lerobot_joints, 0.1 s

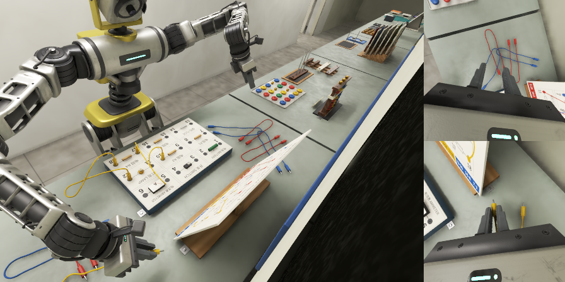R joints 76 57 -86 72 116 -58 119, 562 -303 886, 29 52 -81, 89 -45 3, 11. L joints 133 64 -116 127 86 -103 -64, 378 329 1060, 24 41 -88, 86 -50 0, 37. Torso joints 391. Base. Camera 779 -411 1470, -44 60 -67, 74 66 11
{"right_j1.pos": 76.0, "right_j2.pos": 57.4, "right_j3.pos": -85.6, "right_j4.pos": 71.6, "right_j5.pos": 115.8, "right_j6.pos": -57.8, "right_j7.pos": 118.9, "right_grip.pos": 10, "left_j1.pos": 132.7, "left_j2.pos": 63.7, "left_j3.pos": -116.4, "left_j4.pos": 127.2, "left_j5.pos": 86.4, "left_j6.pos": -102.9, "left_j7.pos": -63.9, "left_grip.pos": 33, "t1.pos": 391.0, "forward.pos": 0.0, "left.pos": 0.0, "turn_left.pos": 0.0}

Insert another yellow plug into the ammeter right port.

{"right_j1.pos": 83.6, "right_j2.pos": 55.7, "right_j3.pos": -90.2, "right_j4.pos": 79.1, "right_j5.pos": 105.1, "right_j6.pos": -66.9, "right_j7.pos": 126.6, "right_grip.pos": 0, "left_j1.pos": 132.8, "left_j2.pos": 63.8, "left_j3.pos": -116.4, "left_j4.pos": 127.2, "left_j5.pos": 86.4, "left_j6.pos": -102.9, "left_j7.pos": -64.0, "left_grip.pos": 33, "t1.pos": 391.0, "forward.pos": 0.0, "left.pos": 0.0, "turn_left.pos": 0.0}
